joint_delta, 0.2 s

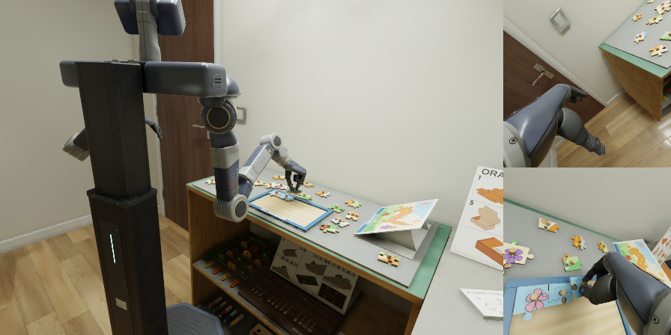R joints 63 10 -49 115 -16 -90 35, 417 -374 79, 3 -3 -100, 62 -78 4, 0, tips 15 36 124, 16 57 126, 7 45 63, -10 43 56, -22 41 51. L joints -88 -54 123 103 77 -91 -29, 401 409 193, 3 -2 -100, -91 42 -4, 96, tips 15 12 123, 21 -106 124, 4 -106 125, -13 -107 122, -28 -104 102. Torso joints 635. Base. Camera -618 -635 518, 86 39 -32, 42 -91 4

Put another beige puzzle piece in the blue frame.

R516480514493483518502499t502515495i503485494m500500500r500499500l501500500 B500500500
